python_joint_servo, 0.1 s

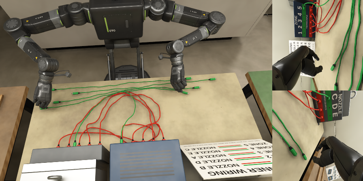R joints 91 77 -92 121 35 -72 30, 489 -424 75, 16 -60 -78, 98 21 3, 11, tips 15 28 124, 15 66 126, 7 43 74, -10 41 66, -22 39 59. L joints 67 75 -67 136 31 -74 21, 450 328 77, 36 55 -75, -85 52 -2, 11, tips 15 -29 124, 16 -66 125, 6 -43 74, -10 -41 66, -21 -39 59. Torso joints 246. Base. Camera 881 63 887, -47 1 -88, 6 100 -2
right.servo_j([1.596, 1.338, -1.602, 2.108, 0.609, -1.260, 0.517])
right.gripper.move(0.011)
right.move_thumb(0.015, 0.028, 0.124)
right.move_index(0.015, 0.066, 0.126)
right.move_middle(0.007, 0.043, 0.074)
right.move_ring(-0.010, 0.041, 0.066)
right.move_little(-0.022, 0.039, 0.059)
left.servo_j([1.170, 1.317, -1.170, 2.382, 0.540, -1.292, 0.364])
left.gripper.move(0.011)
left.move_thumb(0.015, -0.029, 0.124)
left.move_index(0.016, -0.066, 0.125)
left.move_middle(0.006, -0.043, 0.074)
left.move_ring(-0.010, -0.041, 0.066)
left.move_little(-0.021, -0.039, 0.059)
torso.move(0.246)
base.move(0.000, 0.000, 0.000)

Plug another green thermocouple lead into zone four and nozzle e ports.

right.servo_j([1.572, 1.321, -1.611, 2.094, 0.595, -1.334, 0.586])
right.move_thumb(0.016, 0.029, 0.124)
right.move_index(0.015, 0.065, 0.126)
right.move_little(-0.021, 0.039, 0.060)
left.servo_j([1.142, 1.352, -1.173, 2.378, 0.559, -1.297, 0.417])
left.gripper.move(0.010)
left.move_index(0.015, -0.066, 0.125)
left.move_middle(0.006, -0.044, 0.074)
left.move_little(-0.022, -0.040, 0.059)
